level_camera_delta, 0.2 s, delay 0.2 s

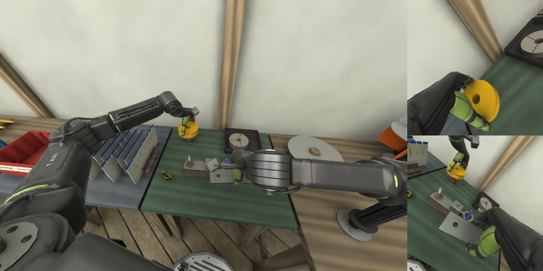R 104 419 254, -5 100 0, 6 0 100, 45, tips 15 16 125, 21 76 125, 4 77 126, -12 78 121, -28 73 109. L -80 466 563, -1 100 -1, -37 -1 -93, 96, tips 15 11 124, 21 -103 125, 4 -100 125, -12 -97 122, -27 -96 106. Base. Camera 1373, 0 68 73, 100 0 0

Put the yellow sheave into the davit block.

R500499500500500500485t501525495i499487497m500493499r500497499l500500500 L508470424500503500486t500459503i499522504m501513500r500505501l500498499 B500500500
